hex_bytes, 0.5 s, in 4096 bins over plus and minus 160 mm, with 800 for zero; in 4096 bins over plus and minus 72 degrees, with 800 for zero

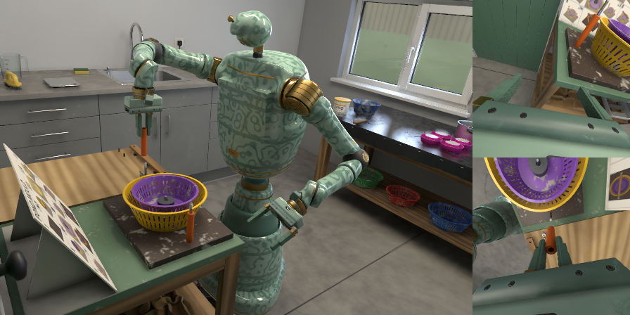R -271 426 1133, -1 100 0, -80 -1 -60, 19. L 140 643 921, -76 48 -44, -56 -13 82, 110. Base. Camera 677, 4 40 92, 100 -9 0

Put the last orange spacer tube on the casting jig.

8E98338A0800800800DF2800800800800800800000800800800
